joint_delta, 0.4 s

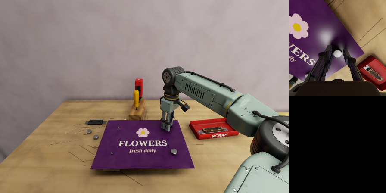R joints 60 111 -87 90 111 -93 -17, 748 -122 87, -1 1 -100, 74 -67 -1, 33. Torso joints 617. Base. Camera 247 -1 514, 88 -1 -48, -1 -100 0

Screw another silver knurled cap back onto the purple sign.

R495497498482495496488500 B500500500
